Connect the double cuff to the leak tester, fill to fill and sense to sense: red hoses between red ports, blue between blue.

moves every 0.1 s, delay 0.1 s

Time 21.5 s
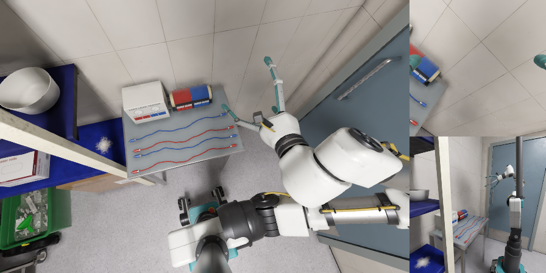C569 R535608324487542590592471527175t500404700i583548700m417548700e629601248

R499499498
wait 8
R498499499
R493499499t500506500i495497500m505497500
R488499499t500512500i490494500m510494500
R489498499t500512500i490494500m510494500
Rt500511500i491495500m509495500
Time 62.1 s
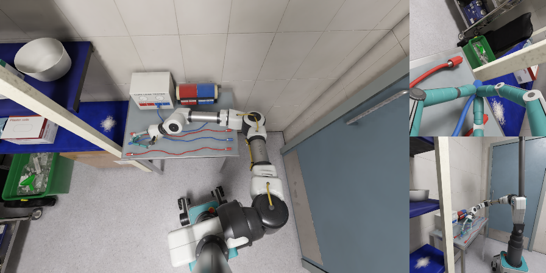C569 R403722328415550487462457582003t500491699i504502698m492506699e554681333

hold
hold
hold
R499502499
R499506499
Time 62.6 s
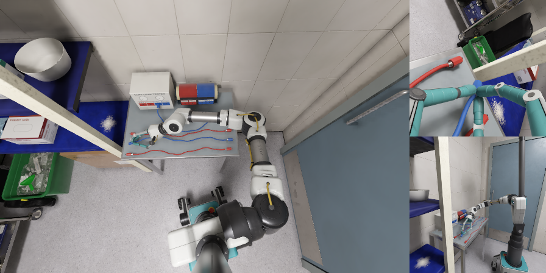C569 R403722328415550487462457582002t500491699i504502697m492506699e554681333

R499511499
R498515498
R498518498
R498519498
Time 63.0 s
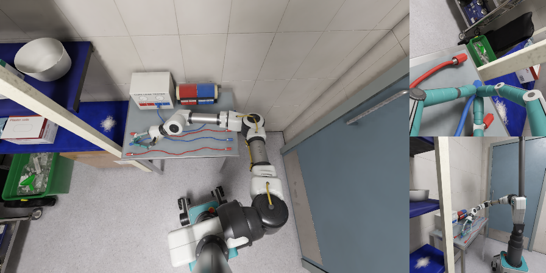C569 R403727328414550487462457582002t500491699i504502697m493506699e554683332

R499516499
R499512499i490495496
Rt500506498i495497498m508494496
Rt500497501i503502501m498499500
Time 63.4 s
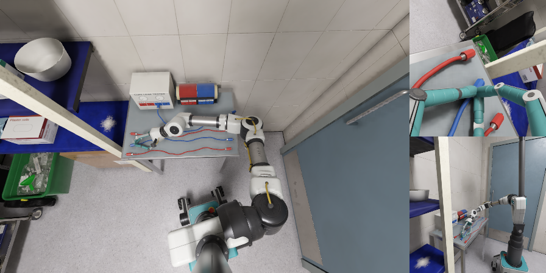C569 R402731328414550487462456582000t500494698i503502697m495505698e553688330

R499504498t500492502i509505503m492502502
Rt500491502i509505503
Rt500492502i507504502m492502502
Rt500496501i503502500
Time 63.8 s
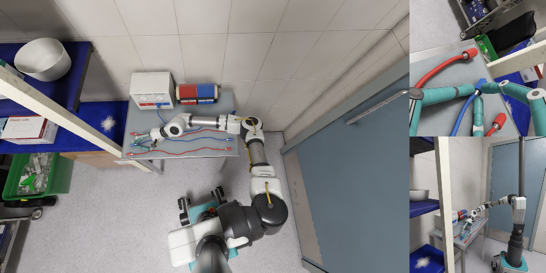C569 R402732328414550487462456582013t500487699i512507700m490507699e553688330

Rt500496501i501501500
Rt500496501m496501501
R500498499t500495501m495501501
R500494499
R502488499
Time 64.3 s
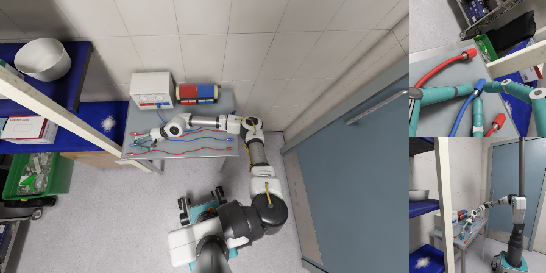C569 R402732328414550487462456582017t500485699i513508700m488507699e553688330

R506482499
R513478501t500502500m501500500
R520478502m502500500
R521482502e522490502
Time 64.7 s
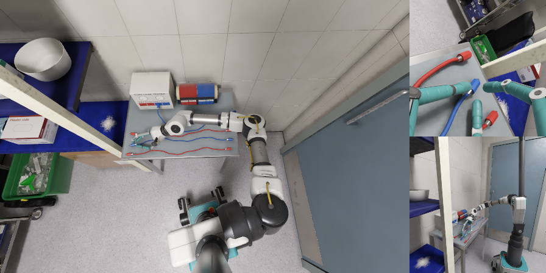C569 R405727328415550487462456582020t500483700i513508700m485508700e555685331

R518486502t500501500
R510492500
R504496499
hold
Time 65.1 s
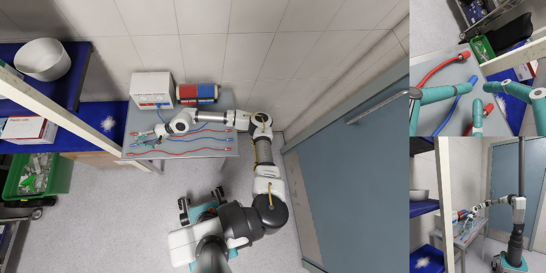C569 R411722329414550487462456582018t500485700i513508700m486508700e561681332

hold
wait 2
R494504498500499500500
R488509497500498500500
R481516496500497500500
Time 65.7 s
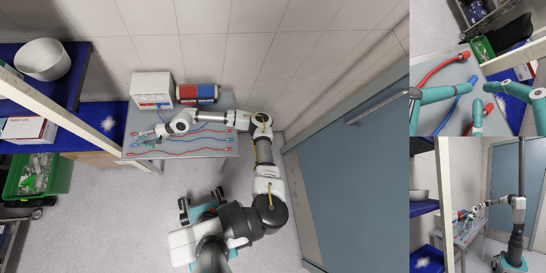C569 R410723329415550486461457581018t500485700i513508700m487508700e560683331

R478519496500497500500
R481519497
R486517497500499500500
R491512497
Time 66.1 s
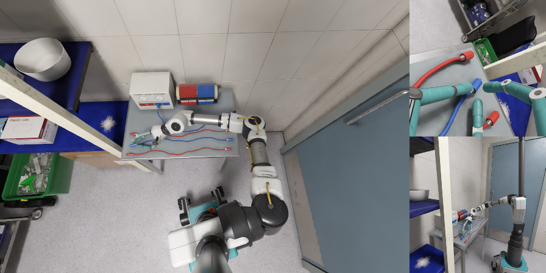C569 R404729328415550483459457580018t500485700i513508700m487508700e553688330

R492507497
R493503497
R493502497m500499500
hold
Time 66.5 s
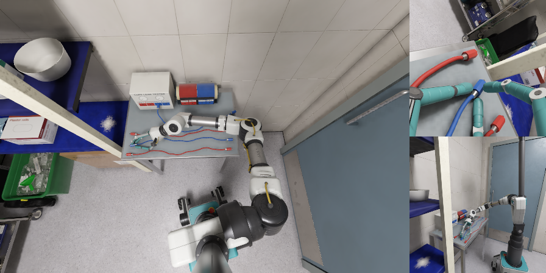C569 R401732328415550483459457580017t500486700i513508700m488508700e551690329

R497502498t500503500i497498500m503497500
R498503499t500505500i495497500m504496500
Rm504496500
R499503499t500499500i495497500m499499500
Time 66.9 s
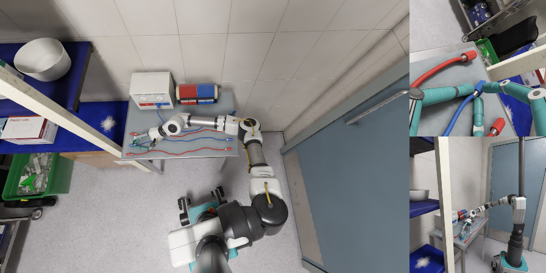C569 R401732327415550483459457580011t500489699i511506700m490507700e550690329

R499503499t500503499i495497498m504496498
Rt500508498i490494496m510493496
hold
Rt500507498
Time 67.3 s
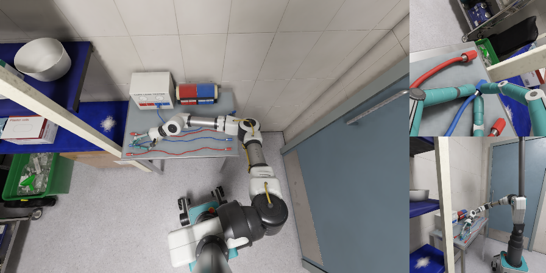C569 R400732327415550483459457580008t500490699i510505700m492506699e550691329

Ri490494496
R500499500t500508497i488493495m511492496
R501495500t500509497i487493495m512491495
R502487500t500510496i485492494m513490494
R503479500t500511495i485491493m515490493
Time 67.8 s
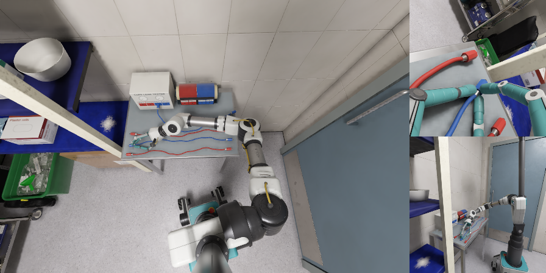C569 R401732327415550483459457580007t500491699i509505700m492506700e551690329

R504473500i485492493
R504472499t500511496
R503479499e504486504
hold
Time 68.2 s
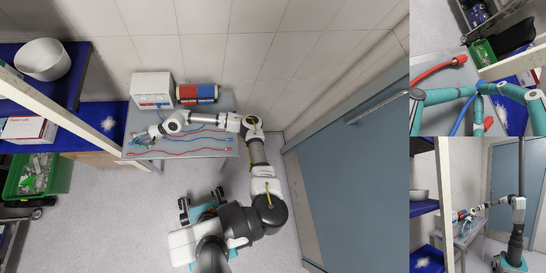C569 R402724328415550483459457580005t500491699i508504699m492506699e553684331

hold
hold
hold
R500499501500503500500
R501499503501506500500
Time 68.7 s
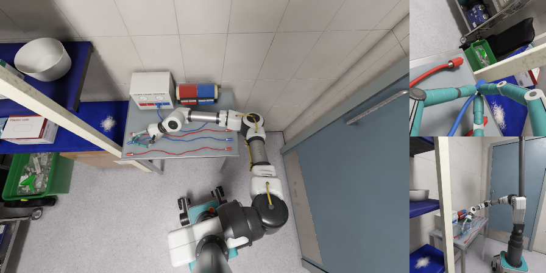C569 R403722328415550483459457580005t500491699i508504699m492506699e553683332

R503498507501512500500
R505498510501517500500
R506498510500519500500e505464509
R507498510500520501500t500513496i484491494m517489493e505481504
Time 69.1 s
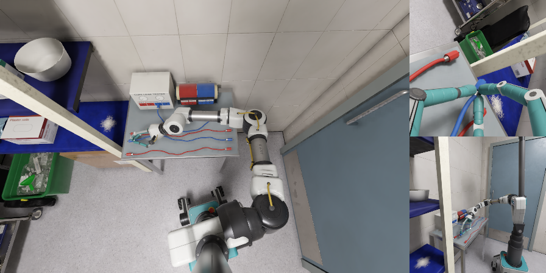C569 R404722332414550497471456585005t500491699i508504699m492506699e555672335

R507498511500521501500t500514495i482490492m519488491e506508498
R508497515500523501500t500516494i480489491m521487490
R510496518501525500500
R513496519501525500500t500514495i482491492m519488491
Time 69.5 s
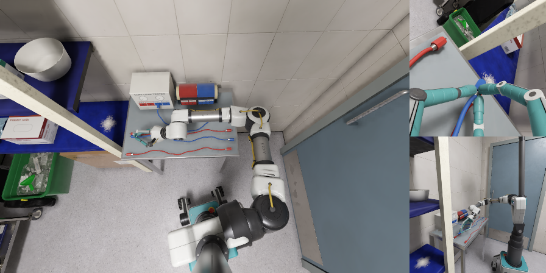C569 R407722337415549517493456590005t500492699i507503699m492506699e557678333

R514495519501525501500t500512496i484492493m516489493
R515495518501525501500
R515496518501525501500t500511496i486493494m515490493e491517495
R516495517501525501500t500512495i484492493m517489492e488511497
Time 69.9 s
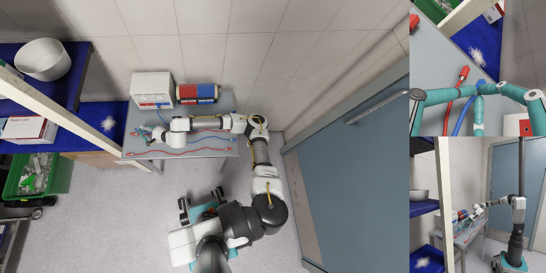C569 R411721345421549538516456588005t500492699i507504699m492506700e557685331

R518495515501525501500t500511496i486492494m515490493
R519496513501525500500e484499501
R521497511501525500500e479471511
R522496511501525500500e474451516
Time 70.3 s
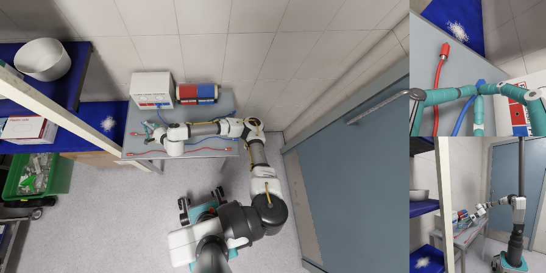C569 R419720352435548560541456580005t500492699i508504699m492506699e552689330

R523495511501525500500t500513495i483491492m518488492e473451514
R524495511501525500500t500515494i481490491m520487490e473465508
R524496511501525500500t500516494i480489490m521486490e474478503
R523497509500524500500e472479502
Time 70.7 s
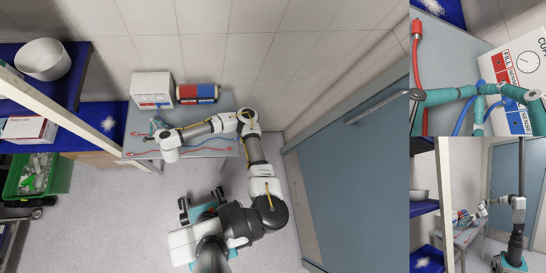C569 R429719358457546578564455562004t500492699i507503699m492506699e541672335

R522498508500524500500t500515495i482491492m520487491e470475501
R522498507500524500500t500511496i488494495m515489493e468472500
R519499509501524500500e466475497
R515500512501524500500t500512496i488494495m515489493e468480496
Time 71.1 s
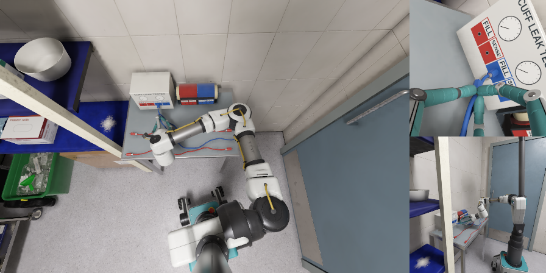C569 R439718361480546587579455542003t500491699i505502698m493506700e531664335

R509502512500520500500t500511496m514489493e472486495
R504502510500515500500e478491495
R501501506500509500500e486494497
R500500503
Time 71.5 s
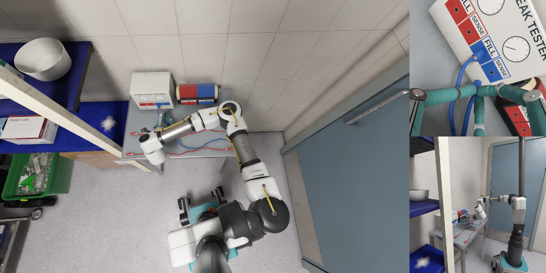C569 R443719366499546589586456524002t500491699i504502698m493506700e524660334

hold
hold
hold
R499499502504501500500e494495498
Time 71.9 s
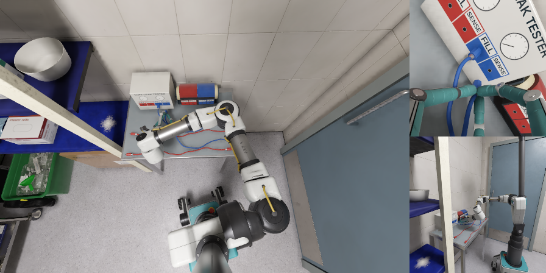C569 R444719366502546589587456521002t500491699i504502698m493506700e522659333

R498500505508502500500e486490496
R498502510514503500500e476488492
R497503513518504500500e469490489
R498502515517504500500e472494489
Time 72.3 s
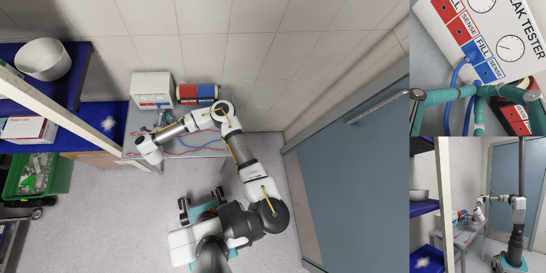C569 R444719370504536593588454514002t500491699i504502698m493506700e518657332

R498500515514503501500e478496491
R500499514e487495495
R500499512504501500500e493493497
R500499510e496492498
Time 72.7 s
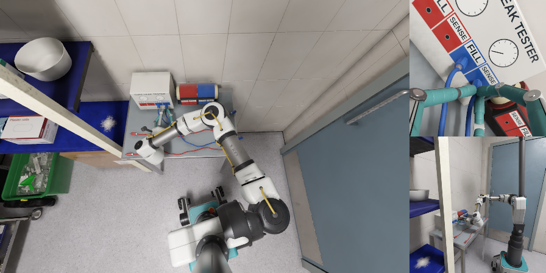C569 R444719375507522597588453504001t500492699i503501697m494506699e510654329

R501499509t500508498i495497498m509492496e498492499
Rt500506498i497498499m507493497e500495500
hold
hold
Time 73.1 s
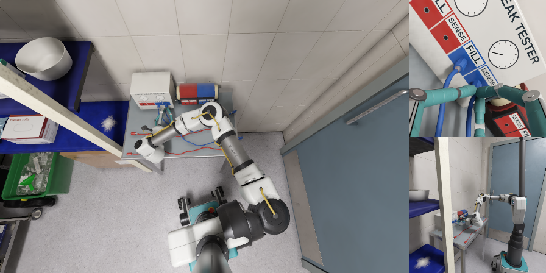C569 R444719377507521597588453504001t500491699i503501697m494507699e508651329

Rt500508498i495497499m508492497e500497500
Rt500509497i494497498m510491496
Rt500510497i493496497m511490495e496492498
R501500507t500506498i497498499m507493497
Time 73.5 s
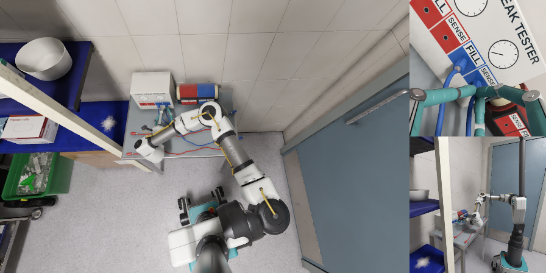C569 R444719377507521597588453504000t500491699i502501697m494506699e507650329

R501500509e495491497
R502499512e497490498
R503498514e498489498
R503499515e499491499
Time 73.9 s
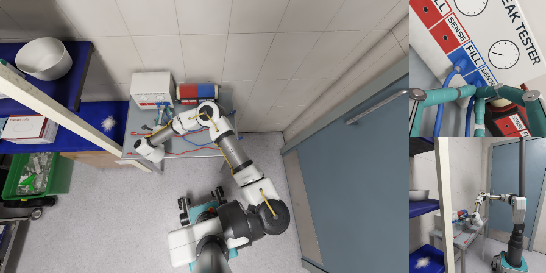C569 R444719378507521597588453504000t500491699i502501696m494506698e506648328

R503498515
R504498517t500509497i495498499m509492497
R504499517t500510497i494498499m511492497
R504499516t500511496i493497498m512491496
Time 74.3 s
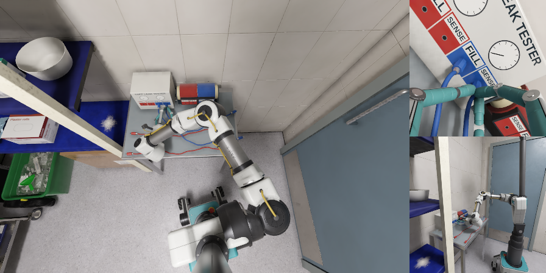C569 R444719379507522597588453504000t500490699i502500695m494505697e505645328

R502499510t500513496i492496498m514490496
R500500503t500514495i491496497m515489495
R499500499t500515495i489495496m516489494e495499497
R499500496t500516494i488494495m518488493e493497496
